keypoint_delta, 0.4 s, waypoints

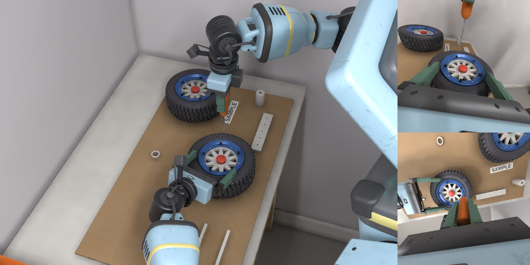R 29 855 881, -1 100 0, 34 1 94, 22. L -3 980 786, 52 27 81, 84 0 -54, 110. Base. Camera 1078, -3 74 68, 100 4 0

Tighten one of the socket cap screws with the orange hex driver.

R493508490510499519489499479 L501504501503501496496503501 B500500500
